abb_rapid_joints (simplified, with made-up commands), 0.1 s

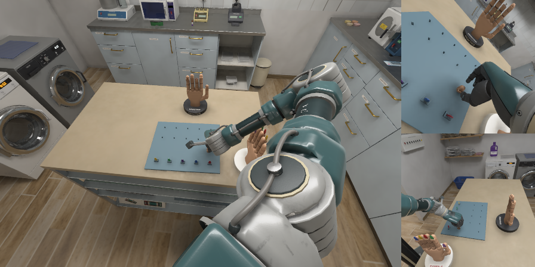R joints 56 83 -108 119 9 -62 119, 360 -395 53, 1 -3 -100, 75 -66 2, 15, tips 15 25 124, 15 68 126, 6 43 74, -10 41 66, -22 39 59. Torso joints 884. Base. Camera 102 -60 717, 41 -44 -80, -73 -68 0
MoveAbsJ [56.3,82.6,-108.4,119.1,9.2,-61.5,118.7], v10, fine, tool0;
g_MoveTo 15.2;
Set_thumb [15.4,25.4,124.0];
Set_index [14.9,68.0,125.5];
Set_middle [6.5,43.2,73.8];
Set_ring [-10.1,40.6,65.5];
Set_little [-21.6,39.5,59.1];
Set_torso [883.6];
Set_base [0.0,0.0,0.0];

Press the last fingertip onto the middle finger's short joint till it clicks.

MoveAbsJ [54.3,80.1,-108.9,116.1,7.1,-60.6,121.3], v150, fine, tool0;
g_MoveTo 15.7;
Set_thumb [15.6,24.9,124.0];
Set_index [14.8,67.6,125.5];
Set_middle [6.4,43.4,73.2];
Set_ring [-10.1,40.5,64.8];
Set_little [-21.3,39.4,58.6];
Set_base [0.0,-0.1,0.0];
